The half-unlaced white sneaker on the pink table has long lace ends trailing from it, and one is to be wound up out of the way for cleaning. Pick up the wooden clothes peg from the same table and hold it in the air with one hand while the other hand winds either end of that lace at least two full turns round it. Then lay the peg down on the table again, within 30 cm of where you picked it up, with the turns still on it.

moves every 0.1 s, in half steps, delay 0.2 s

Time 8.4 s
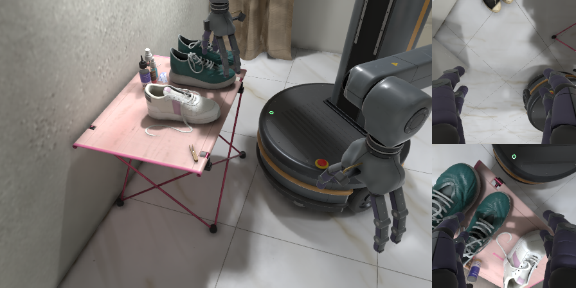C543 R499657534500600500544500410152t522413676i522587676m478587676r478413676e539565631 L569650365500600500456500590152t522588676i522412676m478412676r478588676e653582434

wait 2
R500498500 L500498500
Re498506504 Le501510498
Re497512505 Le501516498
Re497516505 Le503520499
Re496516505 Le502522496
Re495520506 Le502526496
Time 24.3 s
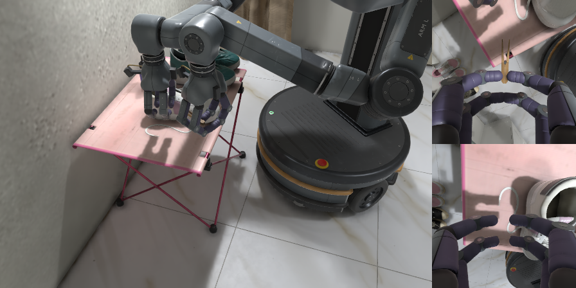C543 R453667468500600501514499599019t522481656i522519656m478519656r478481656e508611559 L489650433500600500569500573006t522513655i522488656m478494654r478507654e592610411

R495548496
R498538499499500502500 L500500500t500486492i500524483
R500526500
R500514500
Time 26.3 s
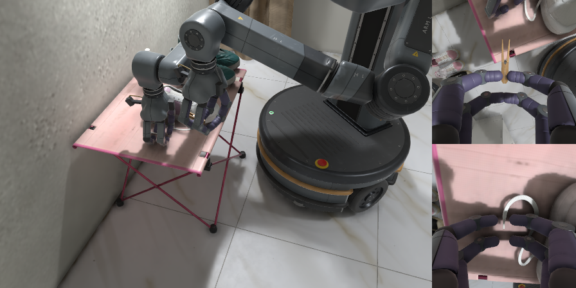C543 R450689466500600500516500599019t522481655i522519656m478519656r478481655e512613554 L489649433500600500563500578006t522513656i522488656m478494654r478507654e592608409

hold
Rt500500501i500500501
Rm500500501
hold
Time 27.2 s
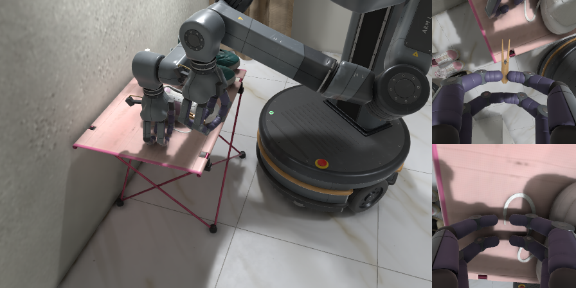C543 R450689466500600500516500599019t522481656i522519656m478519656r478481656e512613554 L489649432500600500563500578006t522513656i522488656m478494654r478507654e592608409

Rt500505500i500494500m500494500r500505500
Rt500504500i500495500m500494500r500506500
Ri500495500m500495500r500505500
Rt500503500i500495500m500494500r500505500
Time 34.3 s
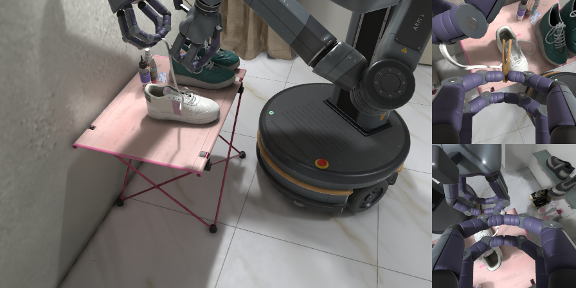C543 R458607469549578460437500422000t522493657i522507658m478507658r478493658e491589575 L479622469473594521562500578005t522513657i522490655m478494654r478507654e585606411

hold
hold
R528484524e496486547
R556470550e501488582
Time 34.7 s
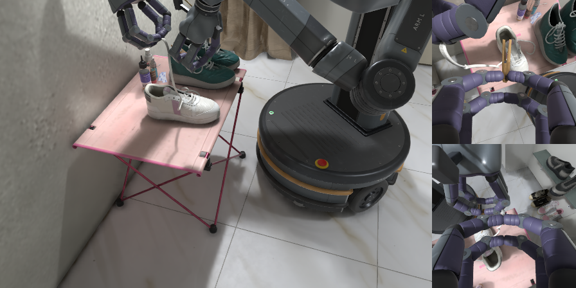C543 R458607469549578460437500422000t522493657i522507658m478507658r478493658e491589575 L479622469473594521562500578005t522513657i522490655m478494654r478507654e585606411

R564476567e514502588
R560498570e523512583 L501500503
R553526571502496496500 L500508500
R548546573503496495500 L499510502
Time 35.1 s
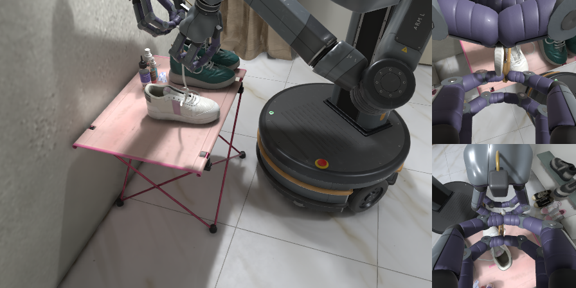C543 R468603480548578460437499423000t522493657i522507658m478507658r478493658e492588589 L479622470473594521563500578005t522513657i522490655m478494654r478507654e585606411

R534564569505494494500 L499512502
R521576558505494494500 L500514504
R504584539504494495500 L501516503
R487586523505496498500 L501518503502500501500
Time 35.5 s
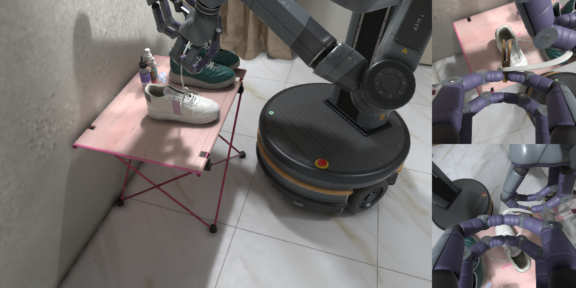C543 R477616496552578464439503421000t522493657i522507658m478507658r478493658e501591608 L479625470473594521563500578005t522513657i522490655m478494654r478507654e585607411

R472582503506498501500 L501520503503500503500
R460574481503500503500 L500520504503500503500
R447562462501502507500 L500520504505500504500
R439550447499506511500 L501522503505500504500
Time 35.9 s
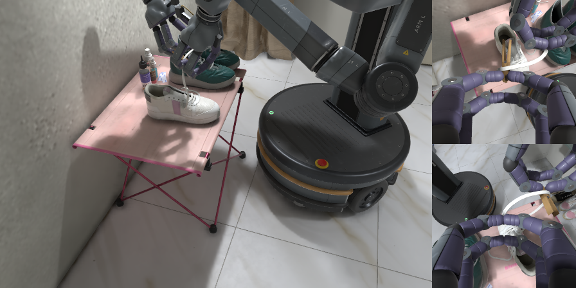C543 R473632498553578467441506420000t522493657i522507658m478507658r478493658e502594608 L479628471472593523563500578005t522513657i522490655m478494654r478507654e587608411

R435532435495508515500 L501522503504500506500i500524481
R437518427492510516500 L500522504504500506500t500483488i500523485m500520486r500479487
R440500421492512518500 L500524504506500507500
R446486422493512519500 L498524504506500507500
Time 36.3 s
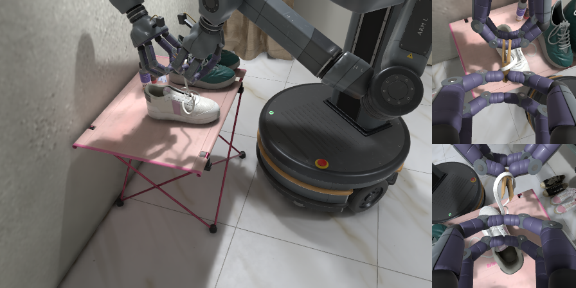C543 R458642484545581462437499423000t522493657i522507658m478507658r478493658e499598592 L479634472468591526563500578004t522513657i522490656m478494654r478507654e592611412

R464472430494510517500 L500524504506500507500
R482462443498508514500 L502522505506500507500
R497458459499506511500e490484484 L502520505504500506500e520504496
R509458471500502509500 L500518504504500506500
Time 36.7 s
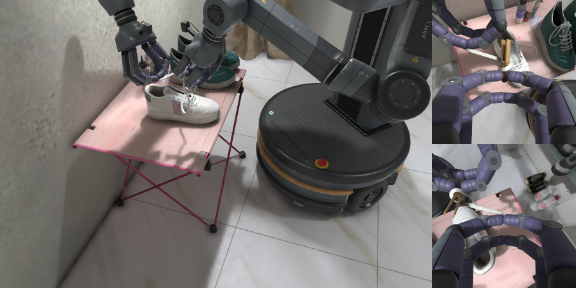C543 R450638469533584457432489427000t522493657i522507658m478507658r478493658e496596581 L479639473464588529563500578004t522512656i522489657m478494655r478506654e597613412

R522460486502500505500 L498516504505500504500
R533462500505500504500 L499516502505500504500
R548464520508498502500 L501516503504500506500
R562468538512494497500 L502518505504500506500
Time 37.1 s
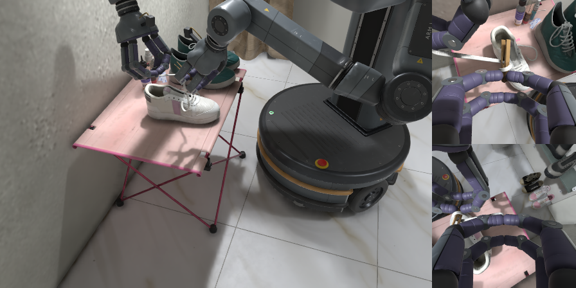C543 R453630466529586458432487427000t522493657i522507658m478507658r478493658e494594581 L478642474461586532563500578004t522512656i522489657m478494655r478506654e600614412

R570476554516492494500 L500516504504500506500
R572488569517490492500 L499516502505500504500
R570500577517490492500 L499514502505500504500
R569508580518490491500 L499510502
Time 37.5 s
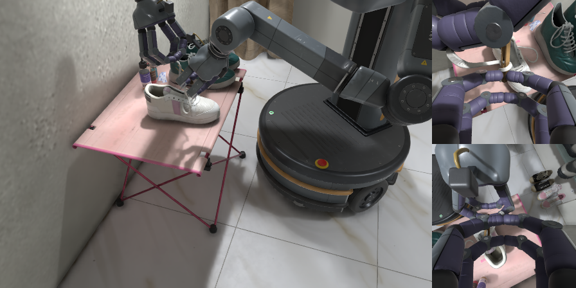C543 R468624477532590469436497423000t522493657i522507658m478507658r478493658e496593591 L478647475457584535563500578004t522512656i522489657m478494655r478506654e604616412

R563518582518492491500 L501510503503500503500
R558526584516492490500 L501510503
R551536585516492490500e521490560 L501510503501500503500
R540544585517492492500e521486558 L499508502501500503500
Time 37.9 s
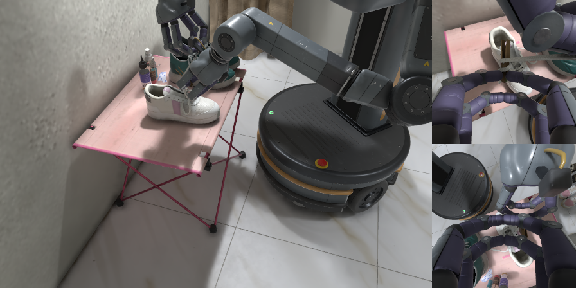C543 R482628495538591482440509420000t522493657i522507658m478507658r478493658e500593604 L478649475455582537563499578004t522512656i522489657m478494655r478506654e606617412

R526552578516492494500
R511554567512494497500
R496548547509498500500 Li500525482m500521485r500479486
R482540525507500503500
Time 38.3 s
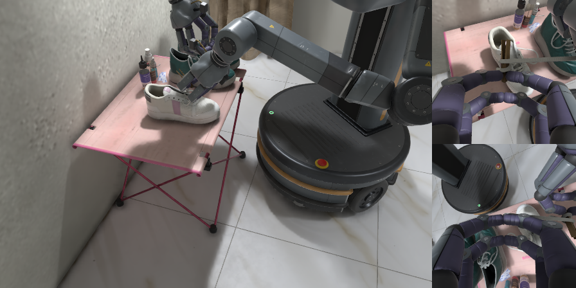C543 R488638512542591493445519419000t522493657i522507658m478507658r478493658e505591615 L478650476454581537563500578004t522512656i522489657m478494655r478506654e607617413

R462544502506500511500
R442552488505502518500
R430550474502504523500
R426542461502504525500
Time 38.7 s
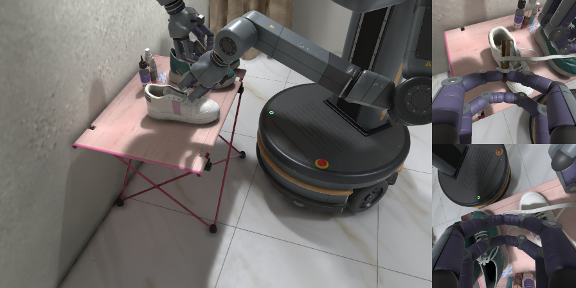C543 R480649514536593497443519420000t522493657i522507658m478507658r478493658e505592614 L478650475454581537563500578004t522512656i522489657m478494655r478506654e607617413

R424536449501504527500
R424530440496502527500
R427522435494502523500
R430512428491504520500
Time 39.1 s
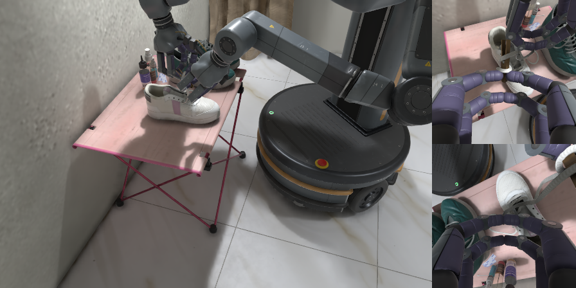C543 R466657506521598497439511422000t522493657i522507658m478507658r478493658e502595606 L478650476454581537563500578004t522512656i522489657m478494655r478506654e607617413

R437500422486504516500
R445488419482502511500
R455476417476504504500
R464466417474504499500
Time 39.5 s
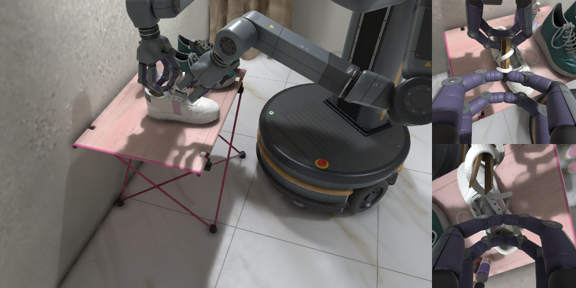C543 R450658488509599488437496423000t522493657i522507658m478507658r478493658e499598590 L478650475454581537563500578004t522512656i522489657m478494655r478506654e607617413

R476456423474504494500
R491448430476502491500
R509442442481502489500
R521442455485502489500
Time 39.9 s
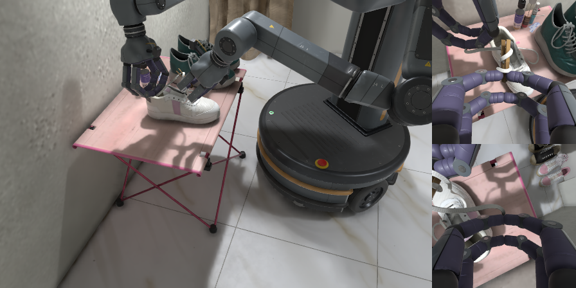C543 R444651473512595472435486426000t522493657i522507658m478507658r478493658e497598582 L478650475455581537563500578004t522512656i522489657m478494655r478506654e607617413

R515460476
R506486492496500498500
hold
hold
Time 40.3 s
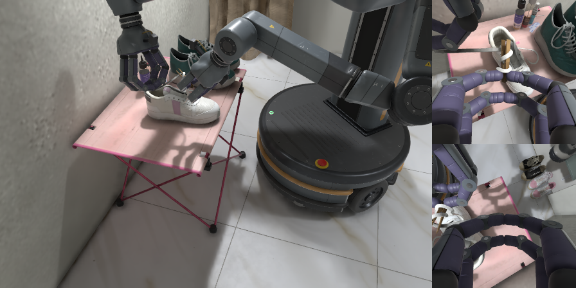C543 R447641465517592464433484427000t522493657i522507658m478507658r478493658e496597577 L478650476454581537563500578004t522512656i522489657m478494655r478506654e607617413

R524470500500500496500 L500498500
R549440503500498491500 L500496500
R564436519502496490500
R569450536507494490500
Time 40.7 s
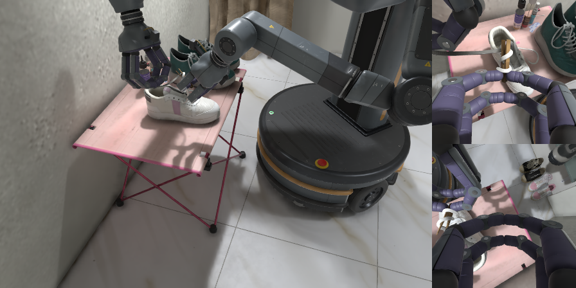C543 R453635465520591463433485427000t522493657i522507658m478507658r478493658e496597579 L478650475455581537563500578004t522512656i522489657m478494655r478506654e607617413

R570464553510492487500
R569476565513492486500
R565490574515492487500
R560502579514492489500e506486562
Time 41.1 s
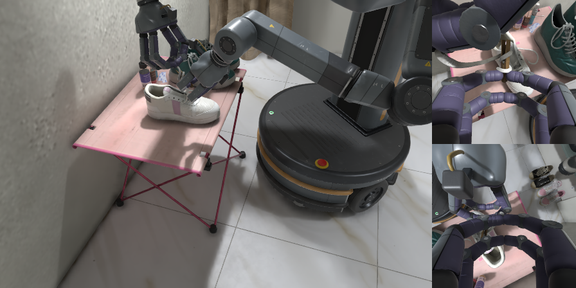C543 R466627473527591469435494424000t522493657i522507658m478507658r478493658e497597585 L478649476455581537563500578004t522512656i522489657m478494655r478506654e607617413

R551518581514492489500e505474571
R539530582512492488500e510480564
R521544574510494489500
R503554561508496493500
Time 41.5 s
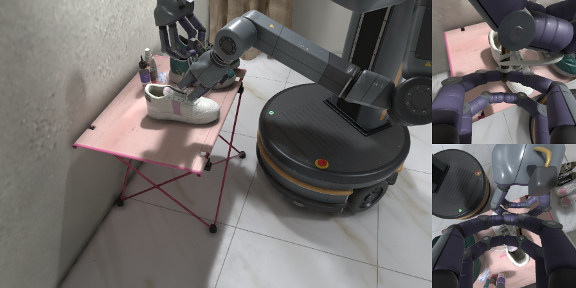C543 R478629491535591479439505421000t522493657i522507658m478507658r478493658e499594598 L478649476454581537563500578004t522512656i522489657m478494655r478506654e607617413

R484562543
R468566527
R449564510499500502500
R436558490493502506500
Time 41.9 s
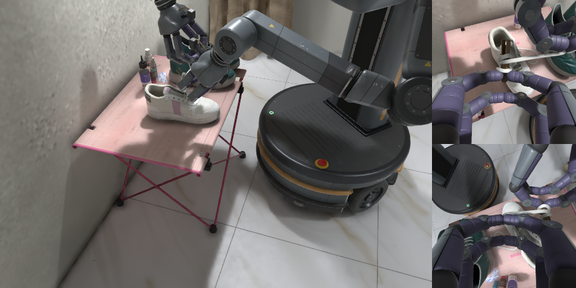C543 R478641502539591484441511420000t522493657i522507658m478507658r478493658e502594608 L478649475454581537563500578004t522512656i522489657m478494655r478506654e607617413

R431548468491506509500
R430534452490508511500
R436516439489508510500
R443500432489506510500 L501500498
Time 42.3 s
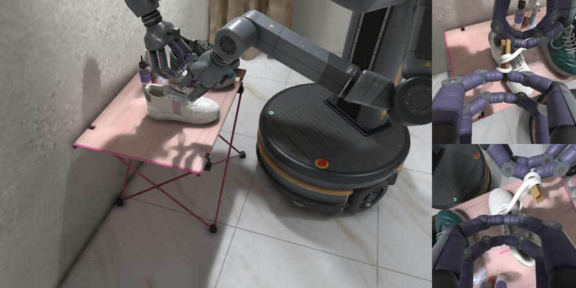C543 R464652499536591479439506421000t522493657i522507658m478507658r478493658e502597603 L478649476454581537563500578004t522512656i522489657m478494655r478506654e607617413

R456482424489502510500 L498502495499500497500
R470468422489500510500 L496504489497498497500
R487456423490494508500 L492506483494498493500
R501452432493488506500 L492510479492498490500
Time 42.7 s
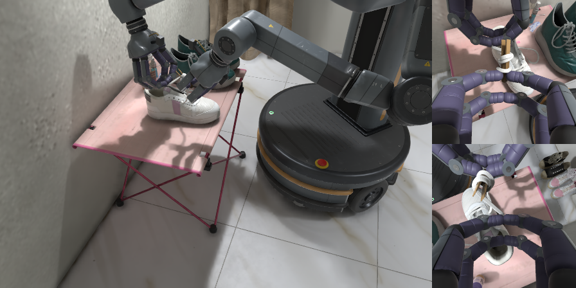C543 R453652483530591471437496422000t522493657i522507658m478507658r478493658e499598591 L478650475455582536563500578004t522512656i522489657m478494655r478506654e607617412

R508464451494486504500 L491510481490498489500
R507482470494488504500 L493512486490500489500
R504492482492490503500 L496510489492500490500
R503498488493490501500 L498512490493498490500
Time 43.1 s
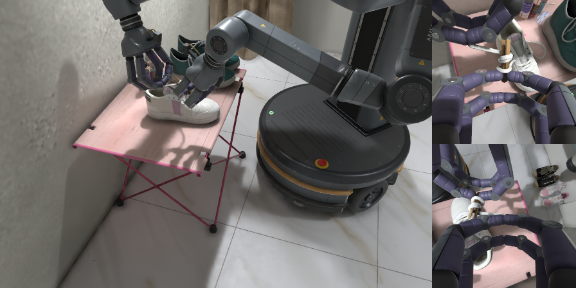C543 R452644471529590469444490418000t522493657i522507658m478507658r478493658e496596580 L476652470461587530561500579004t522512656i522489657m478494655r478506654e602615413

R502504490495488502500 L496512489493498490500
R500510491492488503500 L496516489490498489500
R494526489488482503500 L493526486486498483500
R491544487484474501500 L491540482481498474500
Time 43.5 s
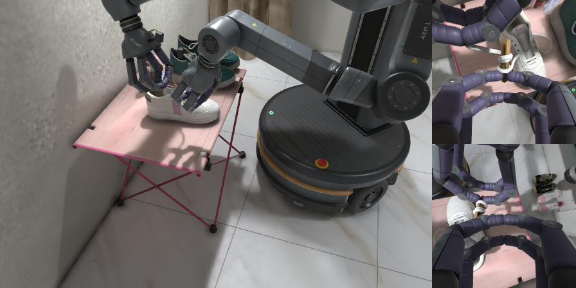C543 R453644468530589467452484414000t522493657i522507658m478507658r478493658e496596578 L476655468467591525560500580004t522512656i522489657m478494655r478506654e598615413

R489560486484470501500 L489548482478498472500
R486570487487470500500 L492554483478496472500
R488578488492470498500 L493562486481496476500
R490586489499474497500 L494570489484498477500
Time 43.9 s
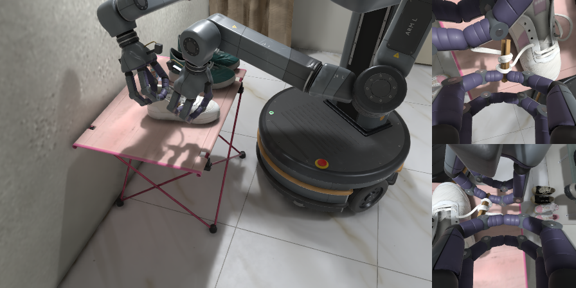C543 R451654465537586464469474408000t522493657i522507658m478507658r478493658e497598574 L474664464485598512559500581004t522512656i522489657m478494655r478506654e587613417

R493588492500482500500 L497576492488498483500e468496527
R496582494499490502500 L496572494493498492500
R498564499501496503500 L499558497496500498500
R500544500 L501542498
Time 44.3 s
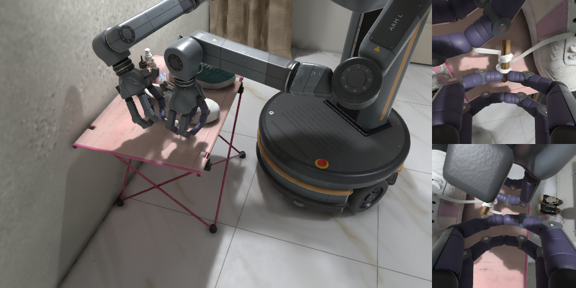C543 R450673463544584469485472405000t522493657i522507658m478507658r478493658e498597559 L474680461500600501557499582004t522512656i522489657m478494655r478506654e577612424

R500522500 L500522500
hold
hold
hold
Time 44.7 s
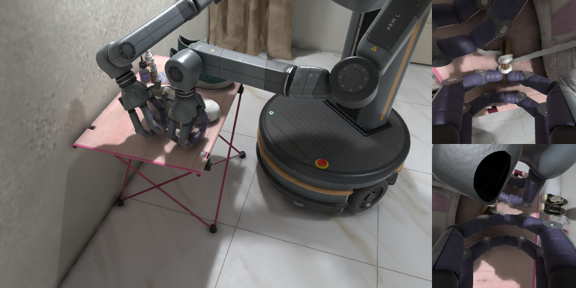C543 R450681463544585469486473405000t522493657i522507658m478507658r478493658e499598553 L474687460499600500557500582004t522512656i522489657m478494655r478506654e576613427

Rt500504497i500493496m500493496r500507496 Lt500492495i500514492m500512493r500489493
Rt500498498i500500497m500500497r500500497 Lt500500501i500501500m500501500r500499500
Rt500492499i500507498m500507498r500493498 Lt500502500i500499500m500499500r500501500
Rt500491499i500510499m500509499r500491499 Lt500503500i500497500m500498500r500502500
Rm500508500 Lt500504500i500496500m500497499r500503499
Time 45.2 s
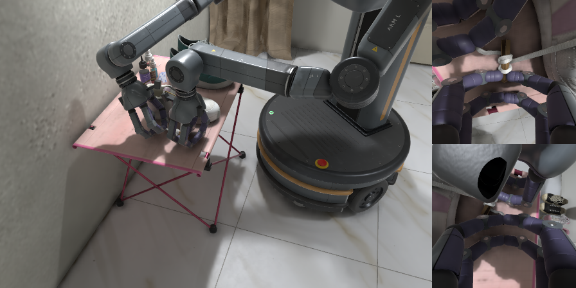C543 R450681463544585469486473405000t522491656i522507656m478508657r478492657e499598553 L474687460499600500557500582005t522512656i522488657m478493656r478508655e577613426

Rr500496500 Lt500508501i500492500m500491500r500509500
Lt500509500i500491499m500489500r500510500
Lt500504500i500495499r500508501
Lr500505501
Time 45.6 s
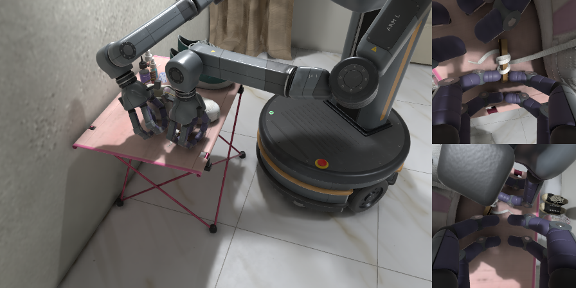C543 R450681463544585469486473405014t522483656i522516656m478516656r478484656e499598553 L474688460500600500557500582018t522519656i522482657m478486655r478514655e576613427

Lt500498500
hold
hold
hold
R497494501 L500494500
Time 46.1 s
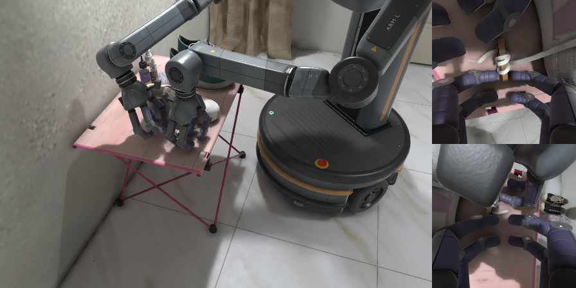C543 R450681463544585469486473405014t522483656i522517656m478517656r478483656e499598553 L474688460500600500557500582023t522521656i522479656m478480655r478520656e576613427

R496484505 L500486500
R495462506503500503500 L501476498
R493444510507500508500 L503466497
R491430514511502510500 L507458494
R491424520512502512500 L509454491
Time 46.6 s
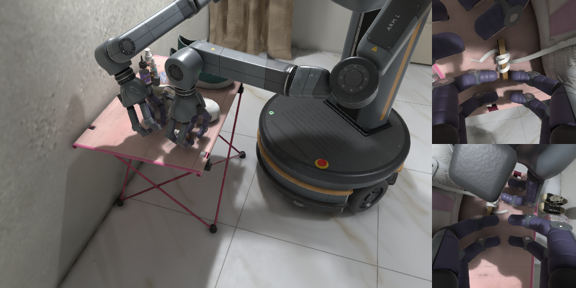C543 R449677464543585470486473405014t522483656i522517656m478517656r478483656e499598556 L474685460500600500557500582023t522521656i522479656m478480655r478520656e576612426

R491420524514502513500 L510454489
R490422531515502516500 L510452489e502488481
R490424535515502516500 L510454487e503486479
R491428542515502516500 L511454485
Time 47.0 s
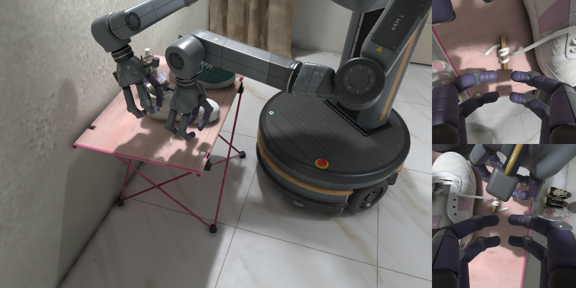C543 R446661468534591477487481403014t522483656i522517656m478517656r478483656e496596565 L475675459499600500557500582023t522521656i522479656m478480655r478520656e578611423

R490430546515502516500e483472541 L511456485
R489432548516502514500 L513456482
R491438549516502514500 L515460483
R492448545514502513500 L512464484
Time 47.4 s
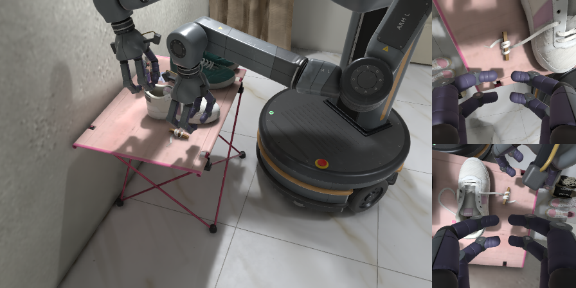C543 R444645478521597487487490401014t522483656i522517656m478517656r478483656e493591574 L478665456499600500557500582023t522521656i522479656m478480655r478520656e579609418

R494460537510502511500 L509472486
R496472527509500509500 L507482490
R498486514 L504492495
hold
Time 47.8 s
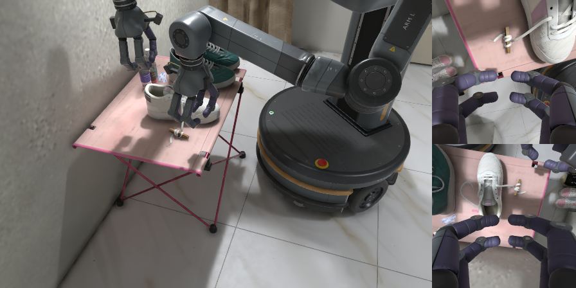C543 R442633488510599497486498401014t522483656i522517656m478517656r478483656e491586582 L481657452499600500557500582023t522521656i522479656m478480655r478520656e582607415

L500500500
hold
hold
hold
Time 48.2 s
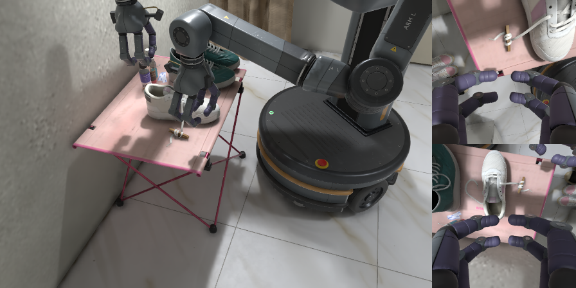C543 R441632489509600499486500401014t522483656i522517656m478517656r478483656e490586582 L481656452500600500557500582023t522521656i522479656m478480655r478520656e582607415

hold
hold
hold
hold
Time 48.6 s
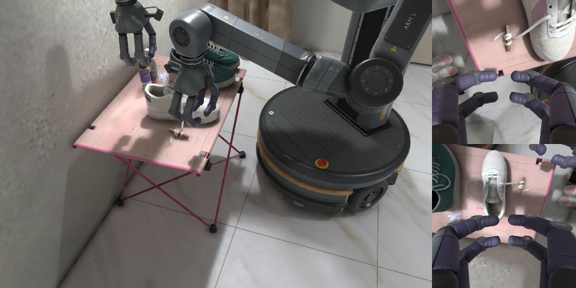C543 R441632489509600499486500401014t522483656i522517656m478517656r478483656e490586582 L481656451500600500557500582023t522521656i522479656m478480655r478520656e582607415

hold
hold
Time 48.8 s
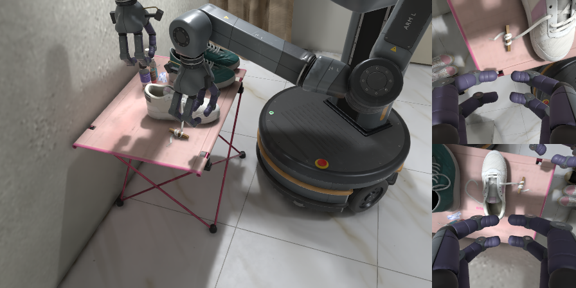C543 R441632489509600499486500401014t522483656i522517656m478517656r478483656e490586582 L481656451500600500557500582023t522521656i522479656m478480655r478520656e582607415

R500500500
done
